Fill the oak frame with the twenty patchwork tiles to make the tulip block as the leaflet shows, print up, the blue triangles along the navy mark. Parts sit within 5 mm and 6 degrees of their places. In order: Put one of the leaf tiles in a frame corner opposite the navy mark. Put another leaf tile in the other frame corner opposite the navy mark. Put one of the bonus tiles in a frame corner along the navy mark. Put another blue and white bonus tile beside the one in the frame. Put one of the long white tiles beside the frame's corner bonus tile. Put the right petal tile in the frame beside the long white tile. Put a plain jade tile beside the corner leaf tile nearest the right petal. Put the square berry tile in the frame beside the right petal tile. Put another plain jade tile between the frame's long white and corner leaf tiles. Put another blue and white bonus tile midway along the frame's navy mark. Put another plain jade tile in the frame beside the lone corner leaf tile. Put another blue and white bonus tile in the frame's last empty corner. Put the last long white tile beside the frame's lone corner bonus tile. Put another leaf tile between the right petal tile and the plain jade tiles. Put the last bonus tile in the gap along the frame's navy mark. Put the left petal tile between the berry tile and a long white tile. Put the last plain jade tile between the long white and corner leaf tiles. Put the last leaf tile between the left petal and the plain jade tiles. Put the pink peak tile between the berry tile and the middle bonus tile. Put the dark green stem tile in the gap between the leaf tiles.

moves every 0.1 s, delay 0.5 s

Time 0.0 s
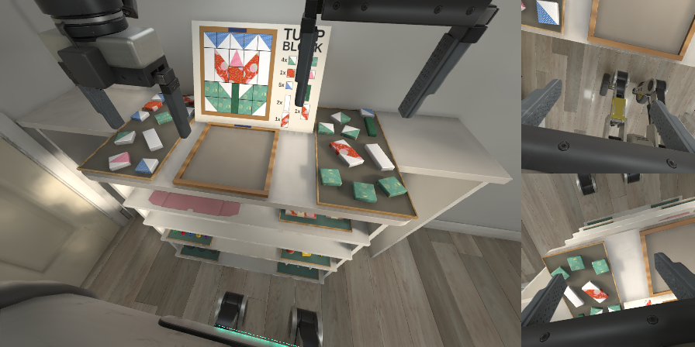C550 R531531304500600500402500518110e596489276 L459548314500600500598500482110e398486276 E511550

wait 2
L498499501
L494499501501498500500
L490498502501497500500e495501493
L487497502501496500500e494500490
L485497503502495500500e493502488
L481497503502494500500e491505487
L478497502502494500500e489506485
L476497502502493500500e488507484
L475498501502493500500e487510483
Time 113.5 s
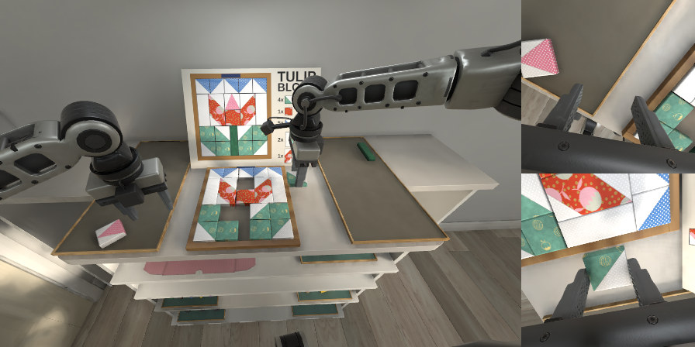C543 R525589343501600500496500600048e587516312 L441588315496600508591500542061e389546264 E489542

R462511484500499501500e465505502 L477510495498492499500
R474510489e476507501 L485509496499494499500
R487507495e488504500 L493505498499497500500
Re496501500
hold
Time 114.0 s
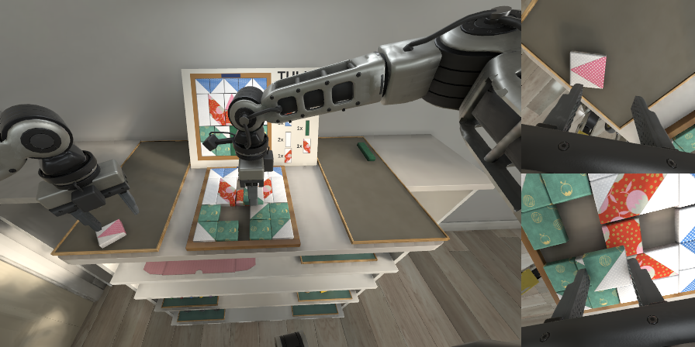C543 R496590329501600500495500600048e564514318 L424589310499600502579500561061e382545252 E489542

L500500500
hold
hold
R500501500 L500506500
R500503500 L500511501
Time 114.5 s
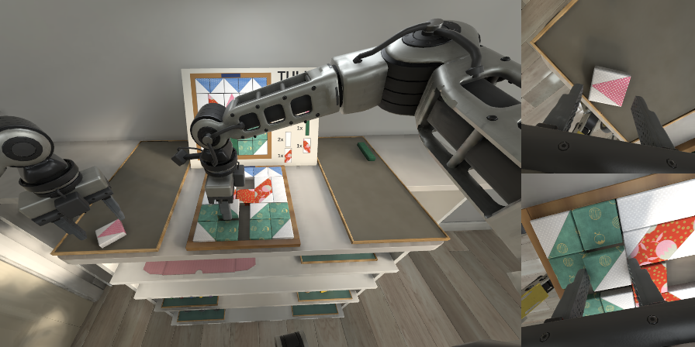C543 R484594323500600500494500600048e552517318 L416592308500600500573500568061e380544247 E489542

R500507500 L500513501
R500509500 L500511500
R499508500 L500508500
R498506500 L500506500
hold
hold
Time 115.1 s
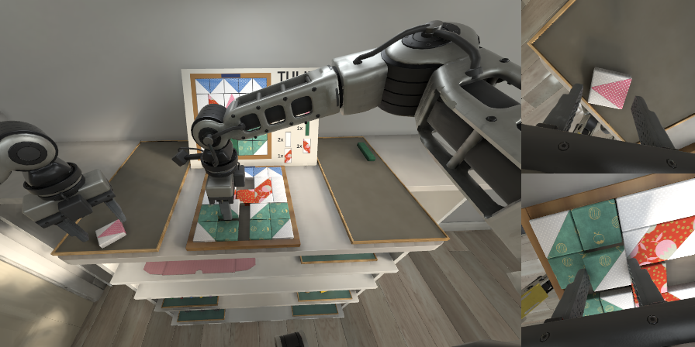C543 R484594323500600500494500600048e552517318 L416595309500600500573501568061e380545247 E489542

hold
R499500500500500500510 L500500500500499500475
hold
hold
hold
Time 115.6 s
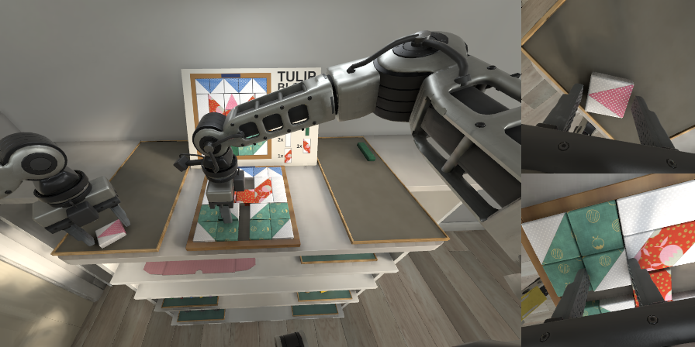C543 R483598323500600500494500600048e551519318 L416599309500600500573500568061e380547246 E489542

hold
hold
R501496500 L500494500
R501490500 L500485500
R506486503500502500500 L504481502501504500500
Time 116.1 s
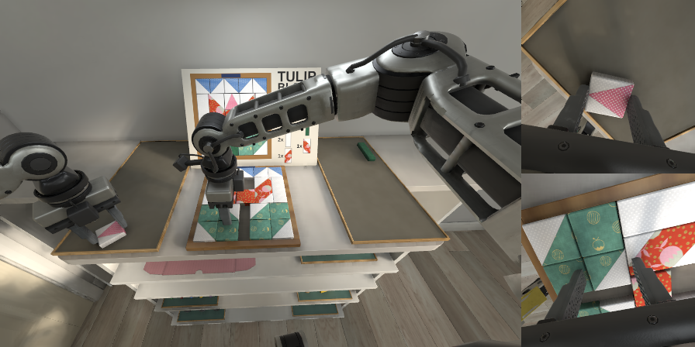C543 R483598323500600500494500600058e551519318 L416599309500600500573500569048e380547246 E489542

R515486509500506501500 L510485505500509500500
R528488517500512502500 L519489510500516500500
R540489524500517502500 L527491514500523500500
R548490528500519502500 L532492517500527500500e515498531
R552492531500521502500 L535494518500530500500
R554496533501522502500 L536496519500531500500
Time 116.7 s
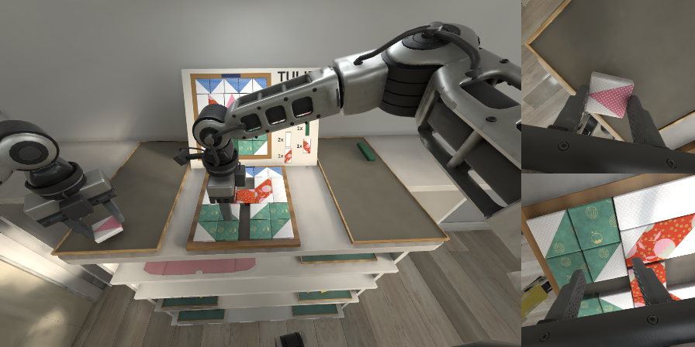C543 R485594324500600500497500600058e553517318 L418593309500600500576500566048e380545247 E489542

R555499533501522502500e542501487 L536498519500531500500
R555499533501522503500e537501486 L536499519500531500500
R555499533501522503500 L536500519501531500500
R555500532502522502500 L537500518501531499500
R555501533502522501500 L536500518500531499500
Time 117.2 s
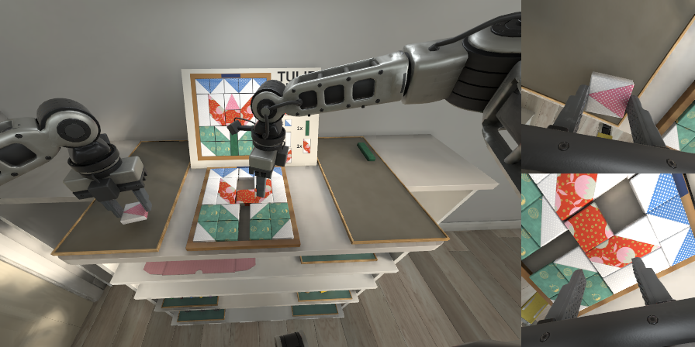C543 R509588339496600501530500595058e574515316 L433589318500600500597500524048e387545261 E489542

R555501533502522501500 L536500519500531500500
R555501533502522501500 L536500519500531500500
R555500533503522501500 L536500519501531500500
R555499533503521501500e506503497 L536500519501531500500
R555500533503521501500 L536501518500531500500
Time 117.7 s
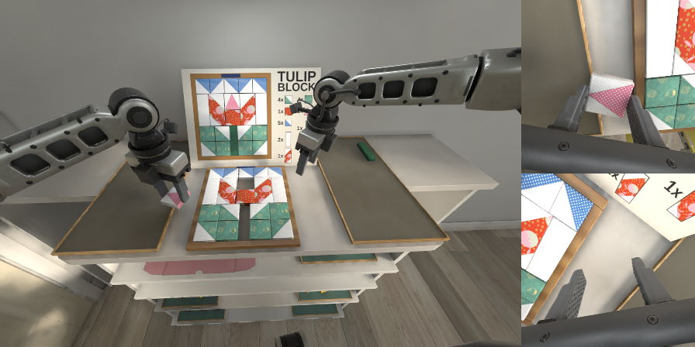C543 R538588357492600506566500575058e595516309 L453589328500600500594500466048e400546277 E489542

R555502534503522500500 L536503518500531500500
R554505532503522500500 L535506518501530500500
R551506531503520500500 L534507518501529499500
R544507527503517500500 L529508515501525499500
R532508520502513500500 L521509511501519500500
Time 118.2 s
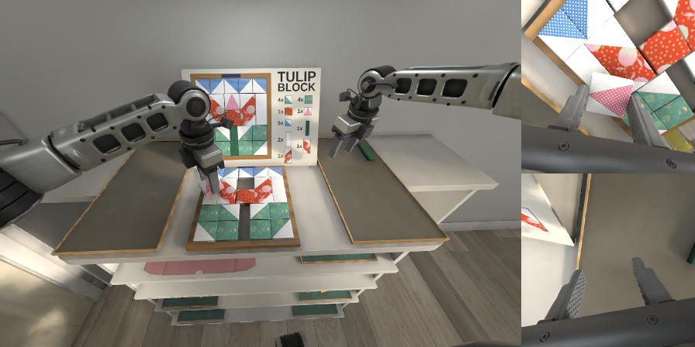C543 R568588376493599513591500542058e602520305 L472589339500600500560500420048e418544290 E489542

R518506512501508499500 L512507507500511500500
R507502505501503499500 L505503502500504500500
R501500502 L501501500
hold
hold
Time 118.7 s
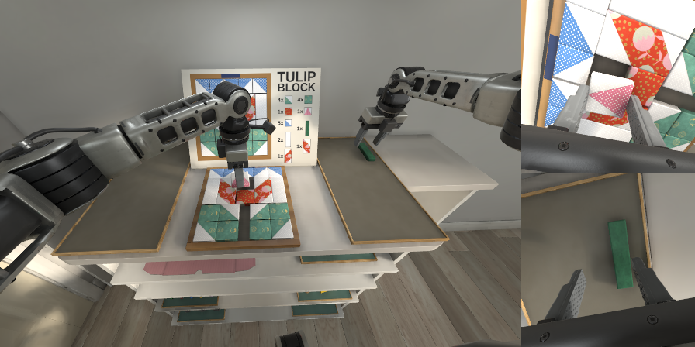C543 R594591392498598519600501507058e597527309 L490593348500600500512500401048e438543296 E489542

R499507500500500500478 L499501500
R500513499 L499503500
R500514499 L500506500
R500512500 L500508500
R500508500 L500508500
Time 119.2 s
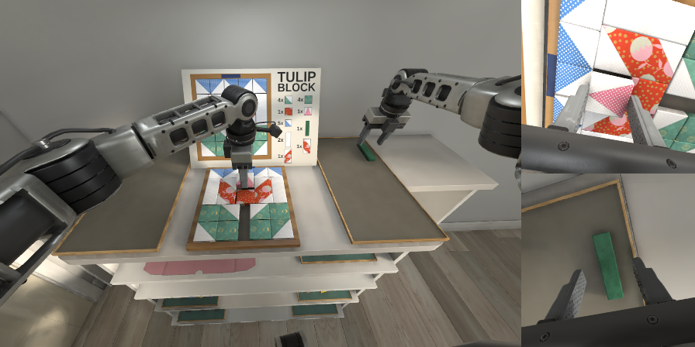C543 R598592394500598520600500502058e593529311 L492594349500600500506500400048e442543297 E489542

R500505500 L500506500
R500503500 L500503500
hold
hold
hold
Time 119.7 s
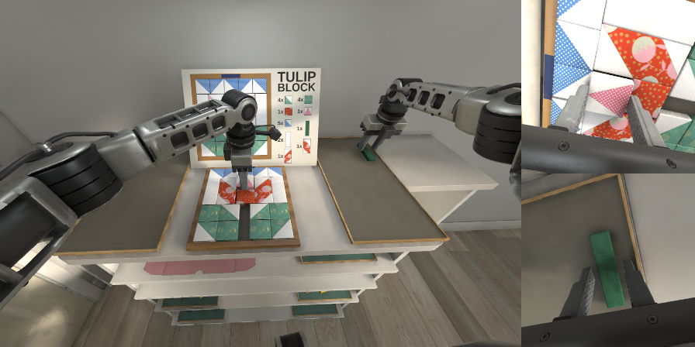C543 R598598394500598520600500502036e593532312 L492597349500600500506500400048e442544297 E489542

R500500500500499500475 L500500500500501500512
hold
L500500500500500500500
hold
hold
hold
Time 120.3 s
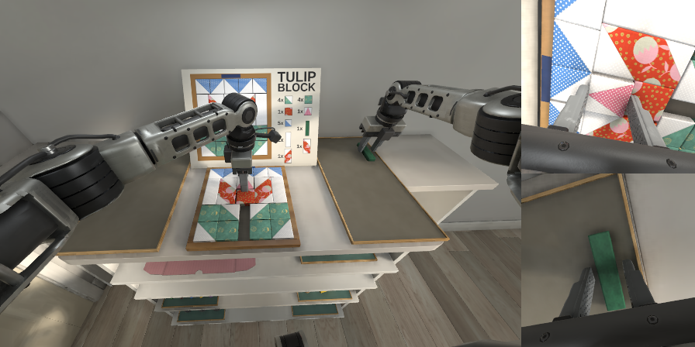C543 R598599394500598520600500502036e593533312 L492598349500600500506500400048e442545296 E489542

R500494500 L500496500
R500485500 L500490500e498491501
R495481496 L497485499
R486485490 L491485499
R474489482 L484487499
R463491474e520477484 L478489498
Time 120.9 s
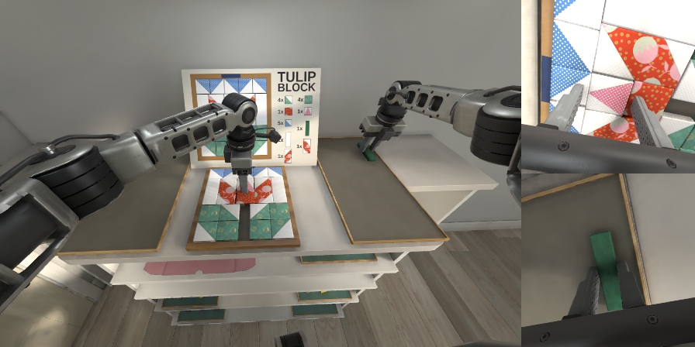C543 R598599394499598520600500503023e593533312 L492598349500600500505500400060e442545296 E489542

R455492468e517479485 L474491497
R450493465 L471493498
R449496465 L470496498
R449499465 L470499497
R449500465499499501500 L470501497
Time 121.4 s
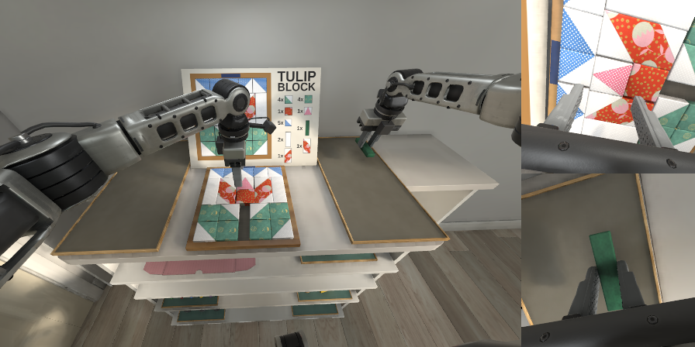C543 R590591388500598520600500503023e599526307 L487591348500600500505500400060e438541296 E489542

R449500465 L470500498
R449500464e487489507 L470500498
R449500464 L470500497
R449500465 L470499497
R450500465499499500500 L471496498
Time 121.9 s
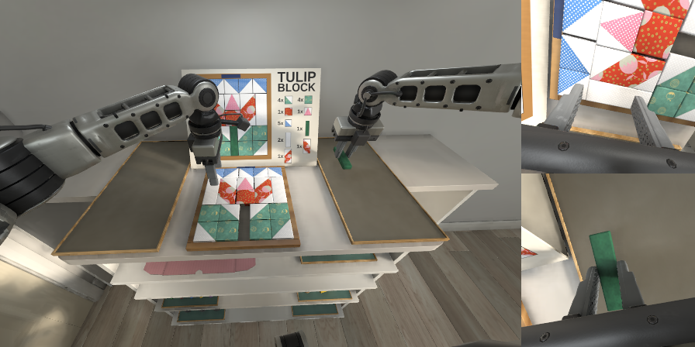C543 R564589369500598520600500503023e606518302 L471588347500600500505500400060e425541293 E489542

R450500465 L470495498
R450500465e465489515 L470494497
R449501465e459490515 L470495497
R450503465e456493514 L470495498
R451506466 L471495498
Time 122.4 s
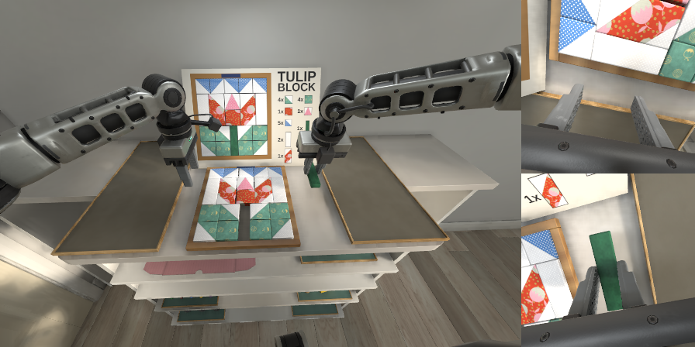C543 R536589349499598520600500504023e599513305 L455588345500600500505500400060e413541288 E489542

R453508467500499501500 L472494497
R460509472 L476496497
R471509479 L483497499e493494495
R482507488 L490499500
L496499500
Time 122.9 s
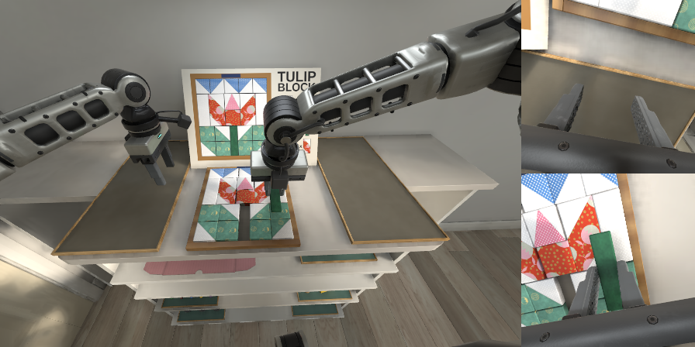C543 R509590330500598520600499505023e579508313 L439585343500600500505500400060e404540282 E489542

hold
hold
R500500500
R500501500
R500502500
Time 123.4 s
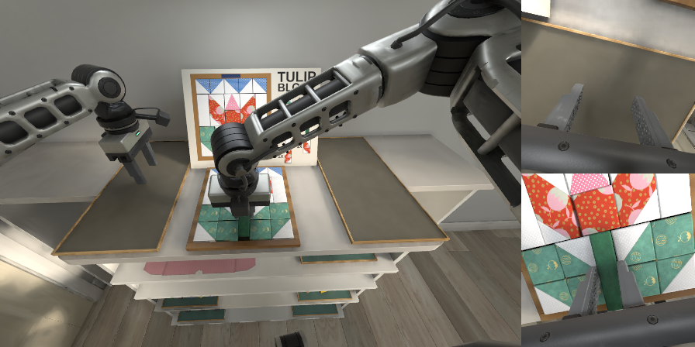C543 R493594318499598520600500505023e559510316 L429583342500600500505500400060e399538278 E489542

R500505500
R500507500
R500507500
R500506500
R500504500
hold
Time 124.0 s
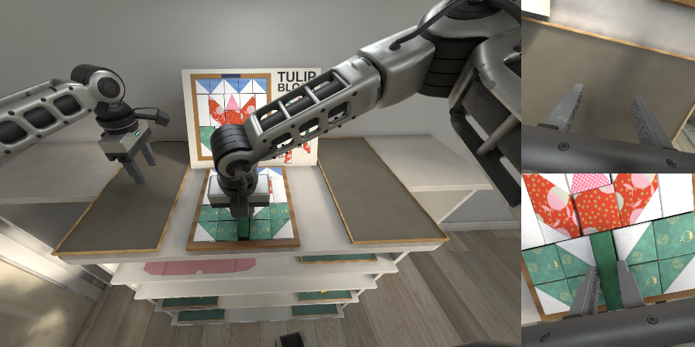C543 R493594318499598520600500505023e559510317 L429583342500600500505500400060e399538277 E489542

hold
hold
R500500500500500499521
hold
R500500500500500500500
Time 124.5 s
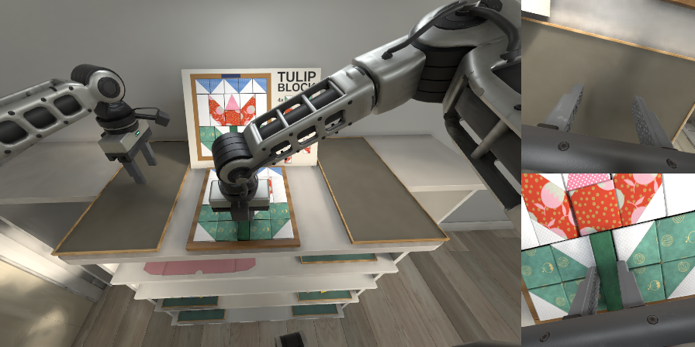C543 R493597318499598520600500505023e558512317 L429583342500600500505500400060e399538277 E489542

hold
hold
hold
R500496500
R500490500
R506484500
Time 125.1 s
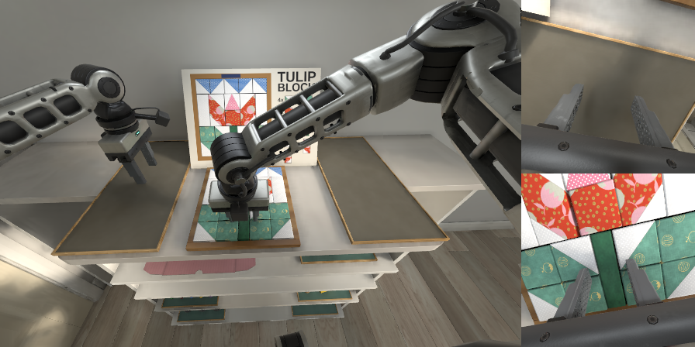C543 R493598318499598520600500505044e558512317 L429583342500600500505500400060e399538278 E489542

R518482500499500500500e520486494
R533484501497500500500
R546488500496500500500
R556493500496500500500
R561497500495500499500
R562499500495500499500e562507473
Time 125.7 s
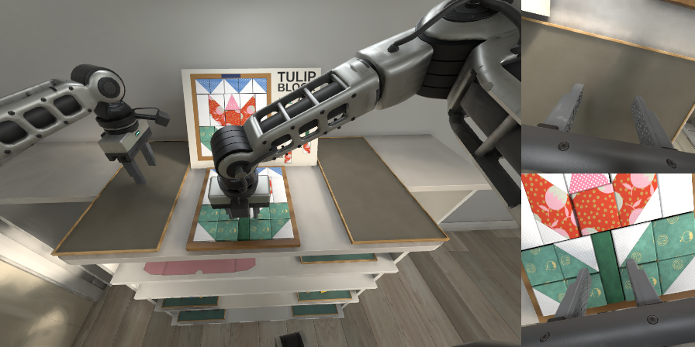C543 R494594318499598520600500506044e560510316 L429583342500600500505500400060e399538277 E489542

R563499500495500499500e561509466
R563497500495500499500e557514461
R562494501495500499500e556524456
R561492501495500499500
R560492500496500499500
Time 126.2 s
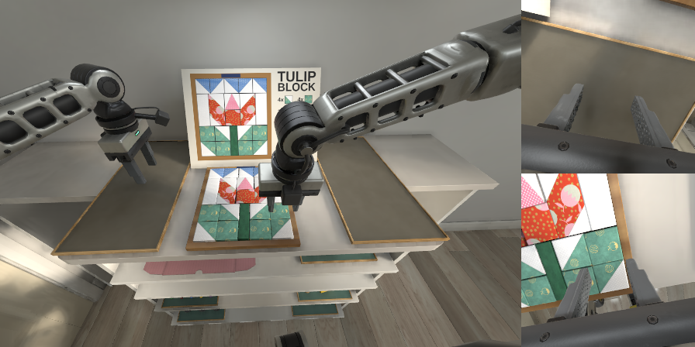C543 R519588319499599513600500506044e587508310 L429583342500600500505500400060e399538278 E489542

R551493500496500499500
R538495501
R523497502498500499500
R510498501
hold
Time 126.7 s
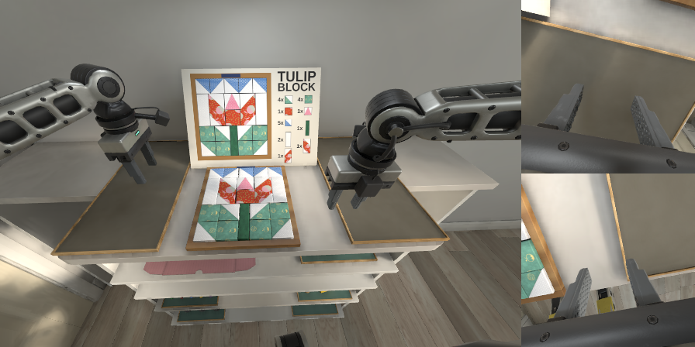C543 R553585320499600504600501506044e618518288 L429583342500600500505500400060e399538277 E489542

hold
hold
hold
hold
hold
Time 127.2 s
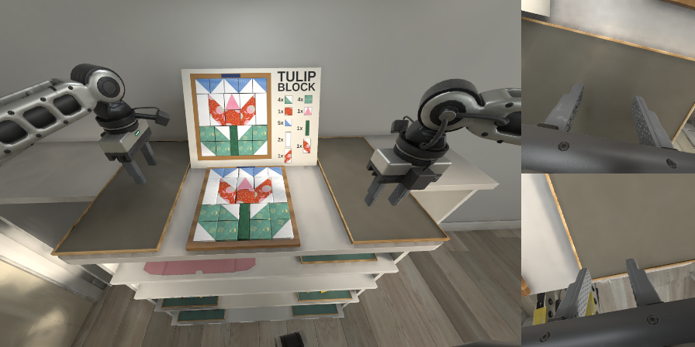C543 R570583320499600500600501506044e627525275 L429583342500600500505500400060e399538277 E489542

hold
hold
hold
hold
hold
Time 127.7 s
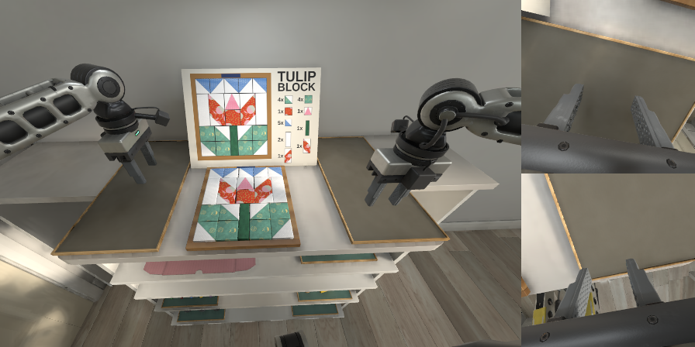C543 R570583320500600500600500506044e627525275 L429583342500600500505500400060e399538278 E489542

hold
hold
hold
hold
hold
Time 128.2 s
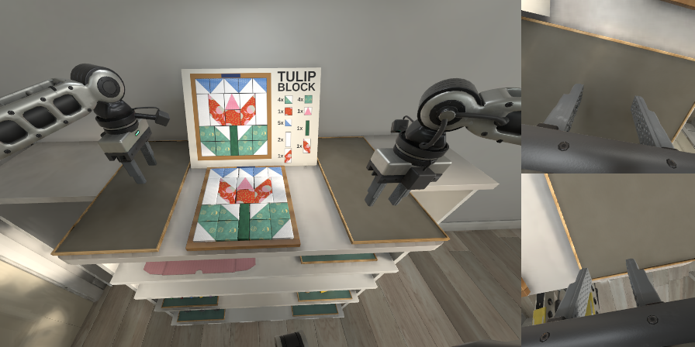C543 R570583320500600500600500506044e627525275 L429583342500600500505500400060e399538278 E489542

done
